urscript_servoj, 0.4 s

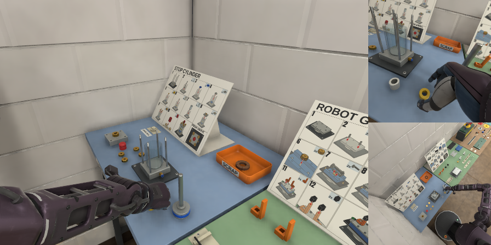R joints 43 79 -80 107 67 -14 42, 425 -267 876, -1 46 -89, 100 3 0, 30, tips 13 11 105, 12 69 106, 5 37 62, -8 34 55, -18 33 50. Torso joints 722. Base. Camera 275 -691 1328, 46 77 -44, 86 -52 -1
servoj([0.7464, 1.3730, -1.3880, 1.8709, 1.1776, -0.2437, 0.7388])
rq_move(162)
set_thumb([0.013, 0.011, 0.105])
set_index([0.012, 0.069, 0.106])
set_middle([0.005, 0.037, 0.062])
set_ring([-0.008, 0.034, 0.055])
set_little([-0.018, 0.033, 0.050])
set_torso([0.722])
set_base([0.000, 0.000, 0.0000])

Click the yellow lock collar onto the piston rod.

servoj([0.7226, 1.3431, -1.3966, 1.8309, 1.1562, -0.2138, 0.7417])
rq_move(179)
set_thumb([0.013, 0.014, 0.104])
set_index([0.013, 0.062, 0.105])
set_middle([0.005, 0.037, 0.061])
